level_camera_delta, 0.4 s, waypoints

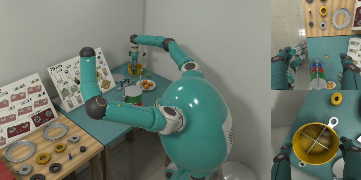R 1 1043 1833, 2 100 1, -13 1 -99, 126, tips 0 -74 146, 12 73 147, -12 73 147. L -219 796 1106, -1 100 1, -65 -1 76, 126, tips 0 75 146, 12 -74 147, -12 -74 147. Base. Camera 1945, 0 57 82, 100 0 0

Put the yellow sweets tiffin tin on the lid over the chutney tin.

R500500500500500500485t500507499i500492499m500492499 L500500500t500499500i500501500m500500500 B500500500
